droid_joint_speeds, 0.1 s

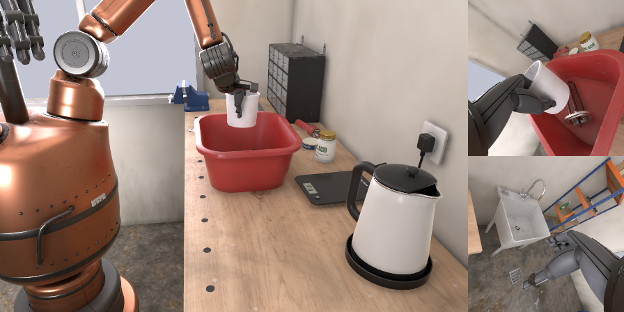R joints -47 8 -28 102 -44 51 50, 477 -144 506, 0 0 -100, 97 -24 0, 81, tips 13 -10 103, 18 89 104, 3 90 105, -11 90 102. L joints 41 27 24 121 -84 77 152, 338 439 242, -5 14 -99, 35 -93 -15, 0, tips 14 -36 104, 18 -45 106, 5 -45 105, -10 -51 101. Torso joints 299. Camera 915 -321 563, -56 71 -43, 79 62 -1

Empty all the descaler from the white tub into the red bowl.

[0.00, 0.01, 0.00, -0.01, 0.00, 0.00, 0.00, 0.00, 0.000, 0.000, 0.000, 0.000, 0.000, 0.000, 0.000, 0.000, 0.000, 0.000, 0.000, 0.000, 0.25, -0.26, 0.13, -0.17, 0.51, -0.48, -0.42, 1.00, 0.000, 0.000, 0.000, 0.000, 0.000, 0.000, 0.000, 0.000, 0.000, 0.000, 0.000, 0.000, 0.000]
